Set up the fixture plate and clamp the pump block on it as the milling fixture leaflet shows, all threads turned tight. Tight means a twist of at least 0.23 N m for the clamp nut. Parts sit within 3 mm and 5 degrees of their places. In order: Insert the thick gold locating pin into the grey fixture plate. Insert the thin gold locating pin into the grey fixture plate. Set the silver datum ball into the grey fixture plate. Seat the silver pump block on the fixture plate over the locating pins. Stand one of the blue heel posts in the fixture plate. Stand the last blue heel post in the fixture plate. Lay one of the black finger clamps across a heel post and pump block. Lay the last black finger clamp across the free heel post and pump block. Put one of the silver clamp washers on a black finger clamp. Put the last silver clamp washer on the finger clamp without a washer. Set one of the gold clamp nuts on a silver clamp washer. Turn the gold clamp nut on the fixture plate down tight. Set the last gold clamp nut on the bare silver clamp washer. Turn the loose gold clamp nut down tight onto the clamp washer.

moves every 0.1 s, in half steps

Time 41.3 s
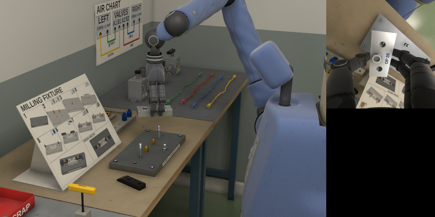C519 R493656693501600499528499404050t500464676i515537678m485535678e567556781

R494502447499438502500e483490462
R493506448500438500500e482490460
R491510448498438499500e480492459
R492516446498436499500e478494459
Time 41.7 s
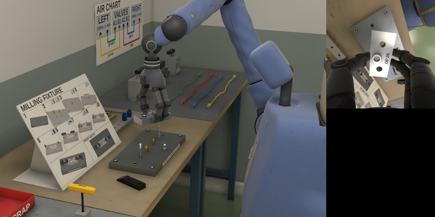C519 R491659682502600499569498427050t500464676i515537678m485535678e564553771

R494524447499438502500e476496458
R495534449499442502500e471500463
R496542455500448500500e467504468
R496542470500464500500e470508480
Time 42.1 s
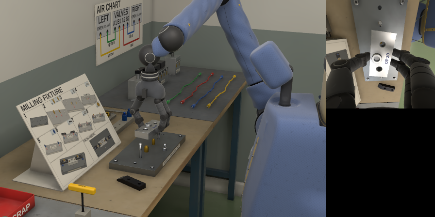C519 R489668672503600500592498462050t500464676i515537678m485535678e558553762

R498534483498482501500e476510496
R502520494498494501500
R502508499
R502502499500500500500
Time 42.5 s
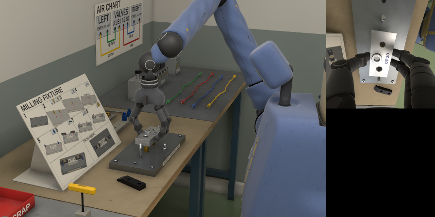C519 R489672671502600500594498466050t500464676i515537678m485535678e554554761

R501500496
hold
hold
hold
R502504499500494500500
